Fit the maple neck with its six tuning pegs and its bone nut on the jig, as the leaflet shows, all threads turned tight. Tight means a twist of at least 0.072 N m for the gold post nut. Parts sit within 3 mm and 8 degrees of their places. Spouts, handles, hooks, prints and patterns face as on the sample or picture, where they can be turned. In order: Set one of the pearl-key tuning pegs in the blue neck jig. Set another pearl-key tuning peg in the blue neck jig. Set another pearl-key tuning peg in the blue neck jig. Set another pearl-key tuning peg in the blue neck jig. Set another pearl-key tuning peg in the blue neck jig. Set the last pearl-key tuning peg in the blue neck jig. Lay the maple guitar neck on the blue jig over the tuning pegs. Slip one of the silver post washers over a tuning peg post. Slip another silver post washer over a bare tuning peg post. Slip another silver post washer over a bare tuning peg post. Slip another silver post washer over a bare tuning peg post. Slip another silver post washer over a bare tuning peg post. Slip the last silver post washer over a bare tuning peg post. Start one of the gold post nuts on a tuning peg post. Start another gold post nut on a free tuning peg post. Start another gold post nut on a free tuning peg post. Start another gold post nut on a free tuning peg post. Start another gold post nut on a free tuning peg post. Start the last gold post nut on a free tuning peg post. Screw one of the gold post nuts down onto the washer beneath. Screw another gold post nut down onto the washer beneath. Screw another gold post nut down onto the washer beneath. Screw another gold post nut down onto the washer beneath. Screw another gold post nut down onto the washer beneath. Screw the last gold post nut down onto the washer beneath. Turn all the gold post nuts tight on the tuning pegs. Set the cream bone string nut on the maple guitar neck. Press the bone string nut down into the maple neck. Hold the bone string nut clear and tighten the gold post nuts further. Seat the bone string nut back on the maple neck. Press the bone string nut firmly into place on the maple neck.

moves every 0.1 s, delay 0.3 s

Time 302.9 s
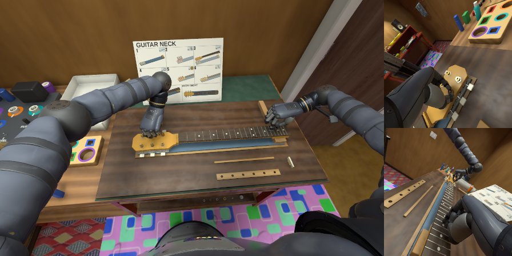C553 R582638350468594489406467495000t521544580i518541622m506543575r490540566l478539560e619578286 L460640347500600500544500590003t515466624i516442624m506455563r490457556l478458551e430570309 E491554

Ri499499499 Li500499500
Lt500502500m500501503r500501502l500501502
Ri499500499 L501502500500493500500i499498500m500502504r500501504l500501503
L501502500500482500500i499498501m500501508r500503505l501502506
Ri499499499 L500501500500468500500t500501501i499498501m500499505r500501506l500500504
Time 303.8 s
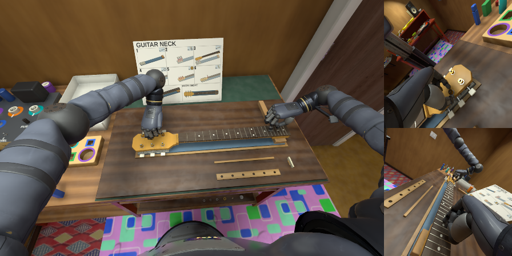C553 R582638350467594489406467495000t521544580i518542621m506543575r490540566l478539560e619578286 L460640347500600500501500600009t514470625i515436626m507456570r490459563l478460556e427573307 E491554

L500501501500447499500m500500502r500501501l500500501
L500501501500449500500m500500502e454508474
Ri501496498 L501501501500451500500r500500501
Ri501496498 L501501500501453499500l501500501
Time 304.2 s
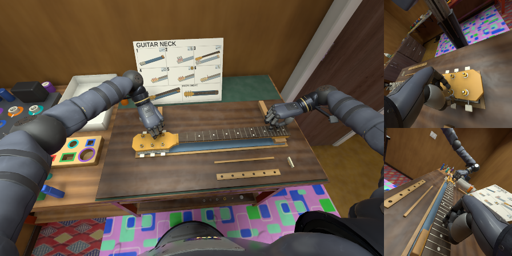C553 R582638350468594489406467495000t521544580i518541621m506543575r490540566l478539560e619578286 L460640347500600500430500571009t515471624i515436626m507457572r490459565l478460558e410577300 E491554

L501502500501455499500e464500472
Ri500495498 L501501500500457500500l501501501
Ri500496498 L501501500500459500500
Ri501495498 L501502499501460500500
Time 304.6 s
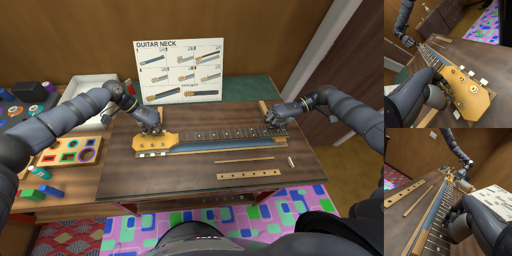C553 R582638350468594489406467495000t521544580i520540621m506543575r490540566l478539560e619578286 L460640347500600500400500509009t515471624i515436625m507456574r490460566l479460559e393578289 E491554

Ri500498499 L501501499501461500500e484500483
Ri501496498 L501502499500461499500i500499500e492516481
Ri501497498 L501502501499459499500e500528481
L500502501500456500500e507533484
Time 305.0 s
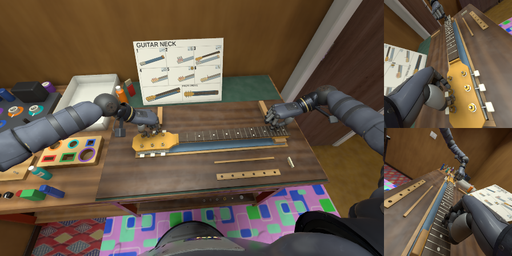C553 R582638350468594489406467495000t521544580i519537620m506543575r490540566l478539560e619578287 L459640347499600500413499451009t515471624i515436625m507456574r490460566l479461560e384577281 E491554

Ri501497499 L499502501500453501500
Ri500499500 L500501501500450501500
Ri500498499 L500501502500448501500
Ri498502500 L500502502500447501500
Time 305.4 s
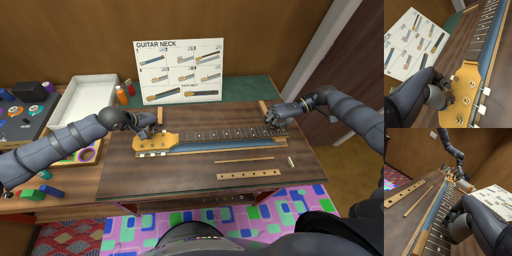C553 R582638350468594489406467495000t521543580i519537620m506543575r490540566l478539560e619578287 L459640347500600500467500406010t515471624i515436625m507456574r490460566l479461560e386589275 E491554

Ri498501500 L500502501500446501500e542521518
Ri498499499 L500502500500452501500t500496500i501505500
Ri498501500 L501502500500462501500e534509516
L501502500499476501500t499496500i500505500
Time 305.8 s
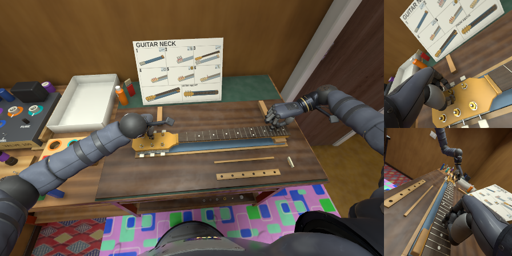C553 R582638350468594489406467495000t521544580i519540621m506543575r490540566l478539560e619578286 L459640347501600500534500406010t515471624i515436625m507456574r490460566l479461560e400600278 E491554

L500502500t500499500
Ri498501500 L500502500499504501500t500495499i500506498m500500499r500500499l500500499
L500502500499517501500t501490497i502510496m500500497r500500497l500500497
L500502501499531500500t501488496i502512495
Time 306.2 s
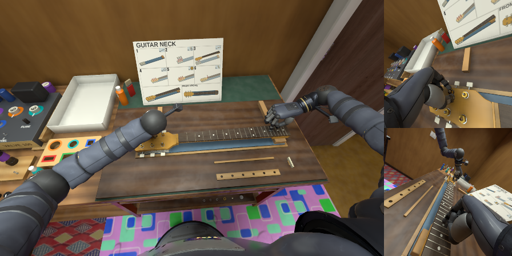C553 R582638350468594489406467495000t521544580i518541621m506543575r490540566l478539560e619578286 L459640347501600501566500425003t515467624i516441626m507456574r490460566l479461560e410603282 E491554

L500502501500544500500i502511496m500500497r500500497l501500497e461482487
Ri498500500 L500501501500551500500m500500497r500500497l501499497
L500502500500552499500m500500497
L501502500500551499500m500500497r500500497l500500498
